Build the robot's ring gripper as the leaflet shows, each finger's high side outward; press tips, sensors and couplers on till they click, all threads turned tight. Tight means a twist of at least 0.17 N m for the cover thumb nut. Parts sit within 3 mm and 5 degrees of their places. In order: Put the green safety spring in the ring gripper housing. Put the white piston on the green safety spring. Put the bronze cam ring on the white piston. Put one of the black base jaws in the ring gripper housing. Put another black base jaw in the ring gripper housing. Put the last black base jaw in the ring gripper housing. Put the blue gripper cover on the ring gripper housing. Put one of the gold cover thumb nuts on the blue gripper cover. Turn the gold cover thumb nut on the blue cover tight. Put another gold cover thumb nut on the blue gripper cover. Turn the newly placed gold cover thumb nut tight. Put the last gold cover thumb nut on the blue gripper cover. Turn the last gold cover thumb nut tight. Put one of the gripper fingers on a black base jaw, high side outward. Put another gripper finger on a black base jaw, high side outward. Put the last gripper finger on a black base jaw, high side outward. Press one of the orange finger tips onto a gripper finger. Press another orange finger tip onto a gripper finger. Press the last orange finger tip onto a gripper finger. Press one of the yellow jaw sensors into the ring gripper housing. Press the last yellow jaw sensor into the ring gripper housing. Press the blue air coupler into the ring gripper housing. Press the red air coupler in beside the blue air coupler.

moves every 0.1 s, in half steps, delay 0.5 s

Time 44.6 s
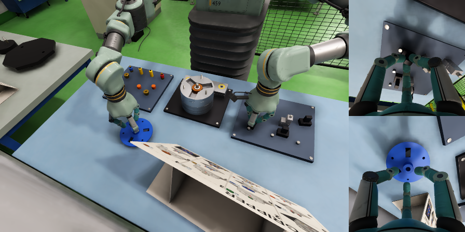C553 R443629342500600500600500509039t500472647i524514647m476514647e453564412 L553634342500600500460500592010t500514646i510494645m489493646e620561358

L384422556500488500500t500489494i488507492m513509491
L376426559500486500500
L374430559500486500500i489506493
L374432561500486500500e372470507
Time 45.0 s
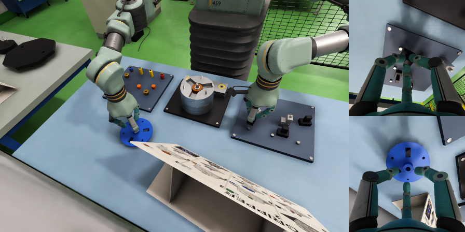C553 R443629342500600500600500509039t500472647i524514647m476514647e453564412 L549625344500600500458500591010t500514646i510495645m489493646e616556358

L372432561500486500500e368476513
L374440561500486500500e369476521
L382468557500486500500
L398502552500488502500
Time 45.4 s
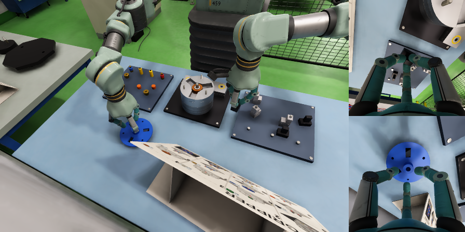C553 R443629342500600500600500509039t500472647i524514647m476514647e453564412 L529612352500600500452500587008t500513645i509495644m489493645e599549356

L429530537
L463542521
L486534509m512510492
L498520504
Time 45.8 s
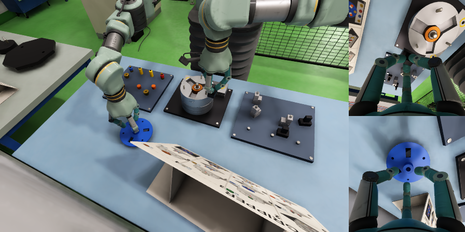C553 R443629342500600500600500509039t500472647i524514647m476514647e453564412 L509603361500600500445500584008t500513645i509495644m489493645e580545359

hold
hold
hold
hold
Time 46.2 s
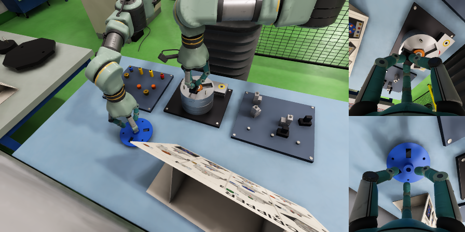C553 R443629342500600500600500509039t500472647i524514647m476514647e453564412 L500608365500600500442500582008t500513645i509495644m489493645e571549360

hold
hold
L506496500
hold
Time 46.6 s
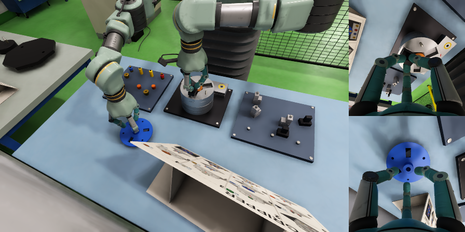C553 R443629342500600500600500509039t500472647i524514647m476514647e453564412 L500610365500600500442500582009t500513645i509495644m489493645e571550360

hold
hold
hold
L504498500504498502500
L504498498508500504500
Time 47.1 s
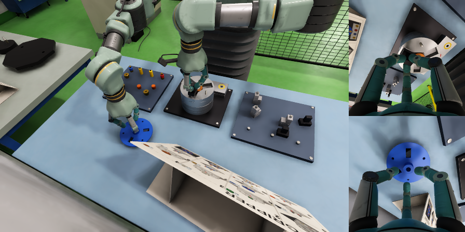C553 R443629342500600500600500509039t500472647i524514647m476514647e453564412 L500610365499600500442499582009t500513645i509495644m489493645e571550360

L506498496516500507500t500488494i490506494m512511492
L506498496520502509500
L506498496520500509500
L506498496518500509500
L506502498
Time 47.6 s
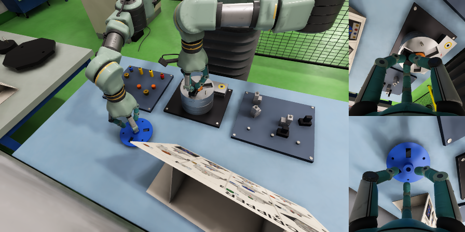C553 R443629342500600500600500509039t500472647i524514647m476514647e453564412 L501610365499600502442498581009t500513645i509495644m489493645e572550360

L504504500
L502506502
L502504502502500500500
L502502500
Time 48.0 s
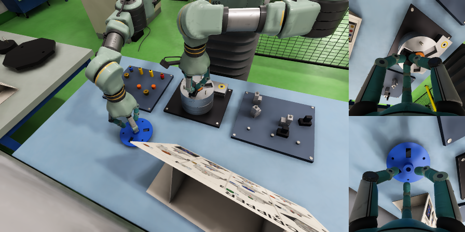C553 R443629342500600500600500509039t500472647i524514647m476514647e453564412 L501610364494599512443487581009t500513645i509495644m489494646e575553359

hold
L502498498
L502498500
L502500502494500498500
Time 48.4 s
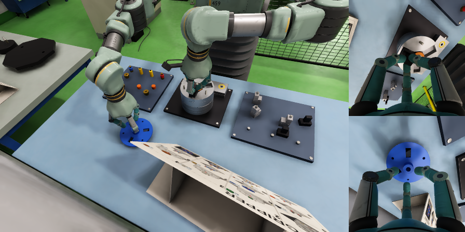C553 R443629342500600500600500509039t500472647i524514647m476514647e453564412 L501611364493599515443484581009t500513645i509495644m489494646e576555358

L500502506488500494500
L498504510484500491500
L496508512482500489500
L496512512484500491500
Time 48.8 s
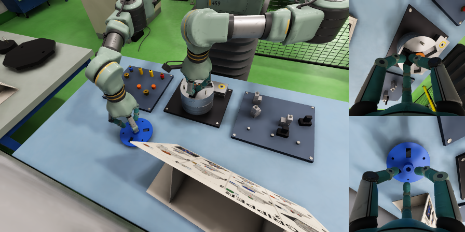C553 R443629342500600500600500509039t500472647i524514647m476514647e453564412 L502612364493599515443483580009t500513645i509495644m489494646e576555358

L498512508
L500512506494500496500
L502508504
L502506504
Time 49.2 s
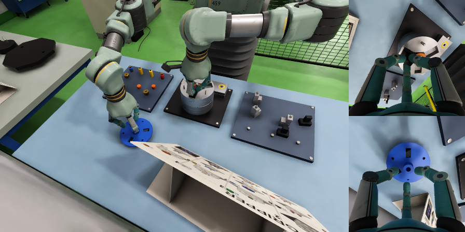C553 R443629342500600500600500509039t500472647i524514647m476514647e453564412 L501612364496599510443490581009t500513645i509495644m489494646e574554359

hold
Li491506495m512512492
L502498502
hold
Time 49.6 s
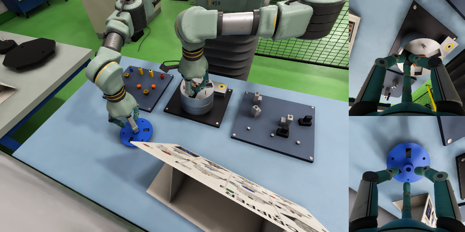C553 R443629342500600500600500509039t500472647i524514647m476514647e453564412 L501615365500600504442496582009t500513645i509495644m489494646e572553360

hold
Lt500494497i495503497m506506496
Lt500499500i499500500m501500500
Lt500501500i501499500m499499500
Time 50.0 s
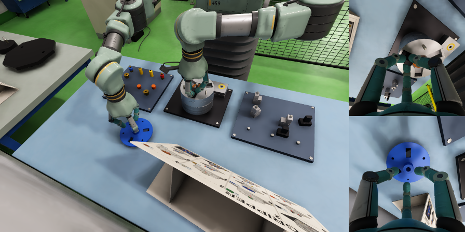C553 R443629342500600500600500509039t500472647i524514647m476514647e453564412 L501616365500600504442497582009t500513645i509495645m489494646e571554360

Lt500502500i502499500m498499500
Lt500504500i503498500m497499500
Lt500506500i507496501m494497500
hold
Li505497501
Li503498501
hold
L502488502
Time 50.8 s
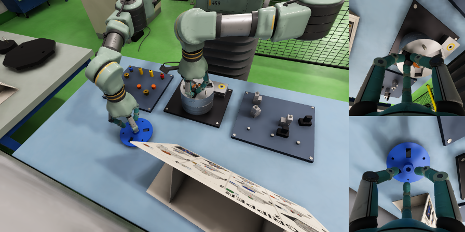C553 R443629342500600500600500509039t500472647i524514647m476514647e453564412 L501616365500600504442497582018t500519646i513492645m485491646e571554360

L502472502
L520458497498502500500i501500500
L550456490498504500500
L585468483498506500500e577484483
L615484476500508500500e609496480
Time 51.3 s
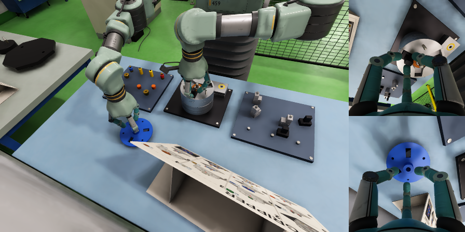C553 R443629342500600500600500509039t500472647i524514647m476514647e453564412 L501615365500600504442497582027t500521646i518489647m481489646e571554360

L635500471500510500500e627504481
L643508469500510500500e638508487
L645512468498510500500e642508495
L645512468498510500500e638510503
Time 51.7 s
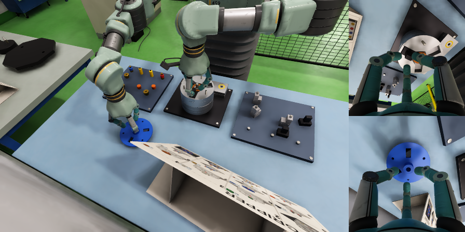C553 R443629342500600500600500509039t500472647i524514647m476514647e453564412 L506610364500600503444498583027t500521646i519489647m481489646e577550359

L645514468498512500500
L645514468500512498500
L645514468500512498500
L645514468500510498500
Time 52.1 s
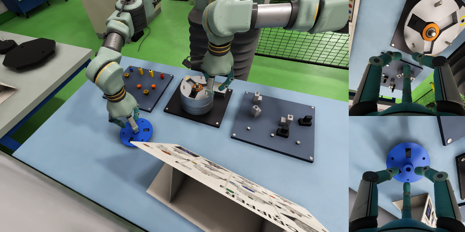C553 R443629342500600500600500509039t500472647i524514647m476514647e453564412 L524610359499600503447497585027t500521646i519489647m481489646e598550356

L645514468498510498500
L645512468498510500500
L645512468498510500500
L643512471498510500500
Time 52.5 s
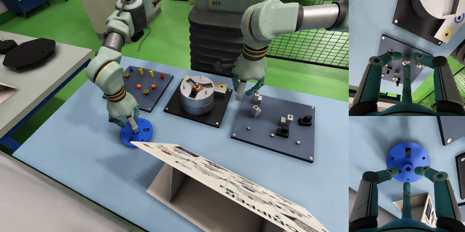C553 R443629342500600500600500509039t500472647i524514647m476514647e453564412 L549613353499600502453498588027t500521646i519489647m481489646e620551359

L641516471498510498500
L637520471498510498500
L619528475498510498500
L587536483
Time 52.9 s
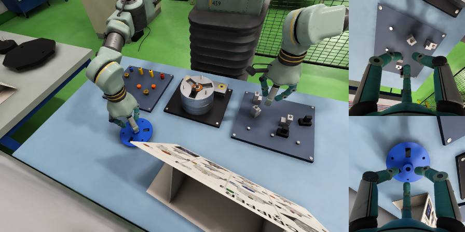C553 R443629342500600500600500509039t500472647i524514647m476514647e453564412 L572615348499600501458499591027t500521646i519489647m481489646e640552366

L552534490
L524524497
hold
hold
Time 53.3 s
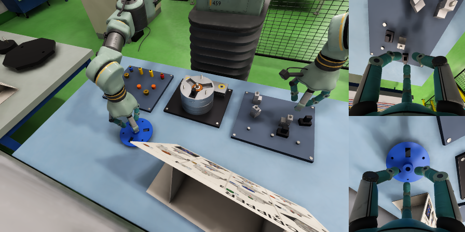C553 R443629342500600500600500509039t500472647i524514647m476514647e453564412 L591618343500600500462500593027t500521646i519489647m481489646e655554376

hold
hold
hold
hold
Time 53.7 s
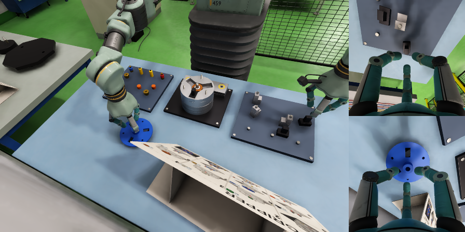C553 R443629342500600500600500509039t500472647i524514647m476514647e453564412 L600623341500600500465500594027t500521646i519489647m481489646e659557379

L498496504
L496496504
hold
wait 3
L498510502500502500500
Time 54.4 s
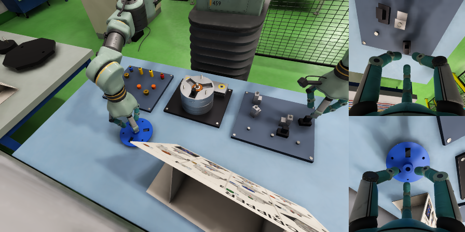C553 R443629342500600500600500509039t500472647i524514647m476514647e453564412 L600624341500600500465500594027t500521646i519489647m481489646e659557379

L498524502
L498540502
L498546502500502500500
L498544502
L498536502
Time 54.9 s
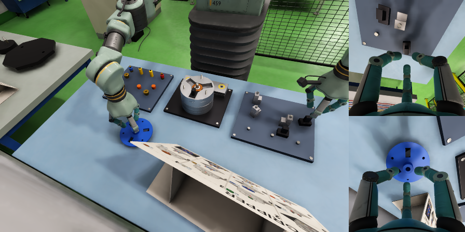C553 R443629342500600500600500509039t500472647i524514647m476514647e453564412 L600624341500600500465500594027t500521646i519489647m481489646e659557379

L500524504
hold
hold
hold
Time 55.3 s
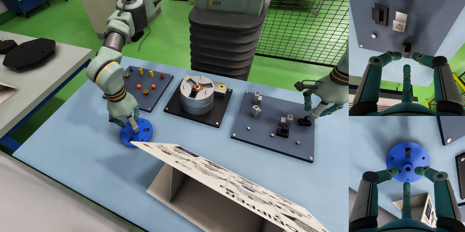C553 R443629342500600500600500509039t500472647i524514647m476514647e453564412 L599631341500600500466500594027t500521646i519489647m481489646e658559378

hold
Lt500497500i496502500m503502500
L498496502t500491500m504502500
Lt500496501i496502500
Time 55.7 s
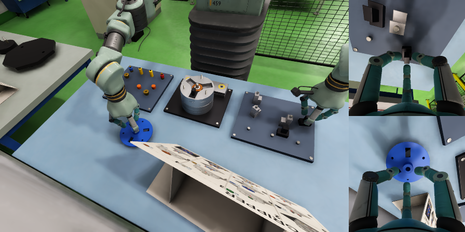C553 R443629342500600500600500509039t500472647i524514647m476514647e453564412 L599634341500600500466500594027t500521646i519489647m481489646e658560378

Lt500496500i495503500m504502500
Lt500497500m504502500
Li496502500m504502500
Lt500497498i496502497m503502498
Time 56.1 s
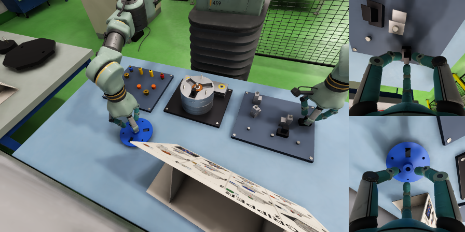C553 R443629342500600500600500509039t500472647i524514647m476514647e453564412 L599634341500600500466500594019t500516646i516491647m484491646e658560378

Lt500493496i490506494m508505495
Lt500489494i485509490m513507492
Lt500493496i490507494m508504495
L498494504i491507495
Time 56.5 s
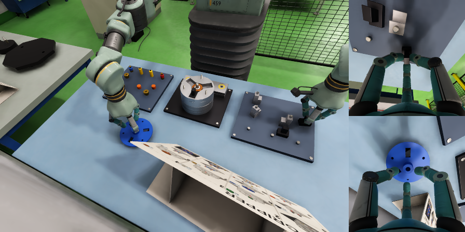C553 R443629342500600500600500509039t500472647i524514647m476514647e453564412 L599634341500600500466500594013t500514647i513492647m488493646e658560378

L498480504t500493497m506503497
L496460504i492507495
L480432509500498500500
L459414520500496500500
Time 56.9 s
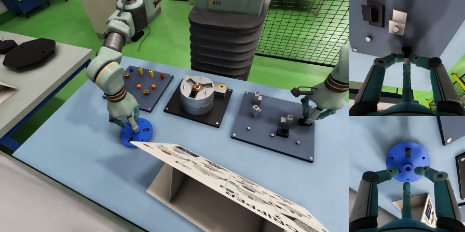C553 R443629342500600500600500509039t500472647i524514647m476514647e453564412 L599634341500600500466500594009t500513646i511493646m490494645e658560378

L425416533500494500500t500492496i491508494m507504496
L396428546500490500500t500490495i490509493m509505495
L376448555500488500500t500489494i488510492m510506494
L364462559500488500500i487511492m511506494
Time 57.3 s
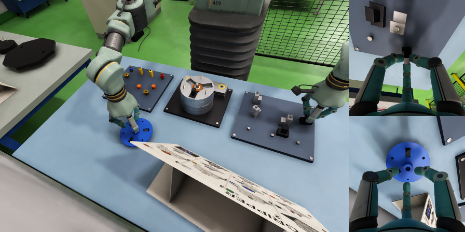C553 R443629342500600500600500509039t500472647i524514647m476514647e453564412 L598628342500600500466500594010t500513646i511493646m490494645e658559378

L360470561500488500500t500489494
L360474563500486500500
L360474563500486500500
L358474563500486500500
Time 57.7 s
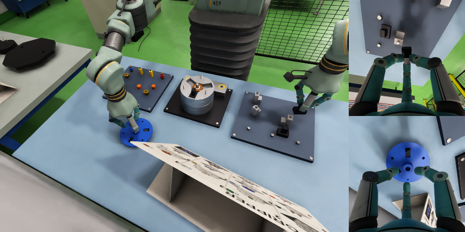C553 R443629342500600500600500509039t500472647i524514647m476514647e453564412 L583618348500600500461500592009t500513646i511493646m490494645e651555373

L358474563500488500500
L358474563500488500500
L358474563500488502500i488512491m510505494
L360476563500486502500
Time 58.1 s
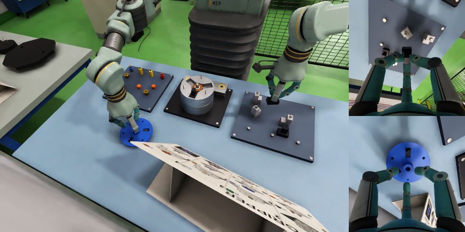C553 R443629342500600500600500509039t500472647i524514647m476514647e453564412 L561614357500600500454500589009t500513646i511493646m490494645e634553363

L364478561500486502500
L372482557500488500500
L392492548500490500500
L417500539
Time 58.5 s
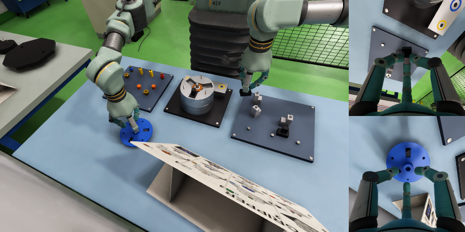C553 R443629342500600500600500509039t500472647i524514647m476514647e453564412 L542611365501600500449501586009t500513646i511493646m490494645e611551357

L449504526500494502500
hold
hold
hold
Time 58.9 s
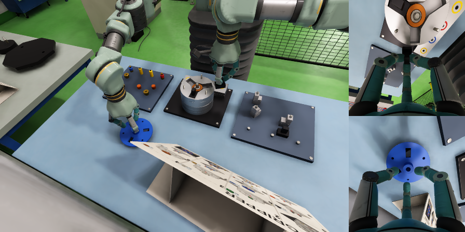C553 R443629342500600500600500509039t500472647i524514647m476514647e453564412 L520609374501600500443501582009t500513646i511494646m490494644e590550357

Lt500488494i488512491m509505495
hold
hold
hold
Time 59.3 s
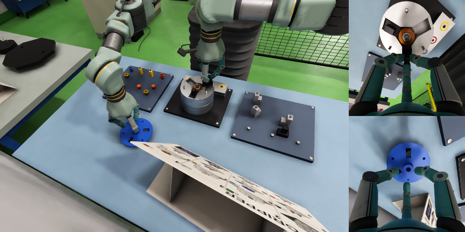C553 R443629342500600500600500509039t500472647i524514647m476514647e453564412 L515610376500600500442500581009t500513646i511494646m490494644e583551357

hold
L504496500
hold
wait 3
L502498504494500502500
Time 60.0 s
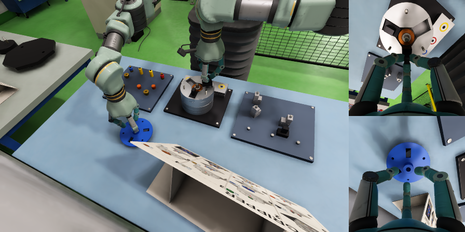C553 R443629342500600500600500509039t500472647i524514647m476514647e453564412 L515610376500600500442500581009t500513646i511494646m490494644e583551357

L504498508486500507500
L504498510480498509500i488513490m508505495
L504498510478498509500
L502500508484498507500
L500502506
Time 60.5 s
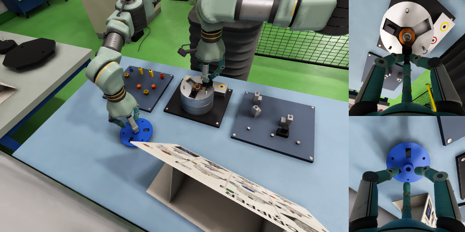C553 R443629342500600500600500509039t500472647i524514647m476514647e453564412 L516610376500600500442500581009t500513646i511494646m490494644e583551357

L500504504
L502506502
L502504504
L504500506t500487493i488513491m507505496
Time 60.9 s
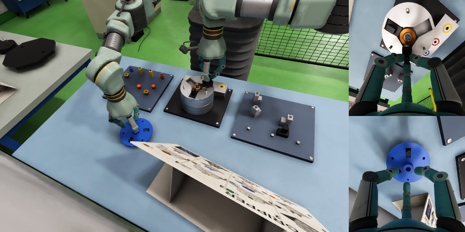C553 R443629342500600500600500509039t500472647i524514647m476514647e453564412 L516610377495599489441506580009t500513646i511494646m490495644e584550357

L504498506
hold
L502500502504500498500
L500502498510500496500
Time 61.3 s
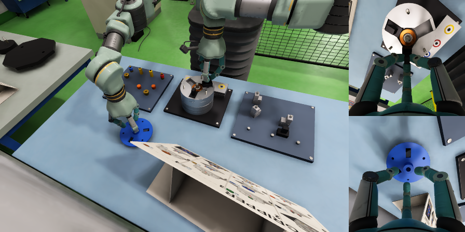C553 R443629342500600500600500509039t500472647i524514647m476514647e453564412 L516611377495599488441507580009t500513646i511494646m490495644e583550357

L498506494516500491500
L496510492520500489500
L496512494516500491500
L498514496512500494500
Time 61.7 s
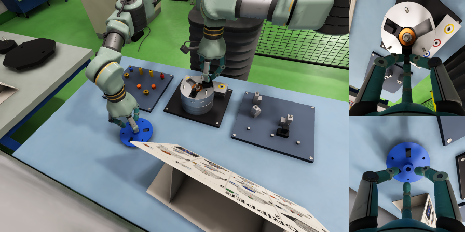C553 R443629342500600500600500509039t500472647i524514647m476514647e453564412 L516612377496599489441506580009t500513646i511494646m490495645e583551357

L500512498
L500510500
hold
hold
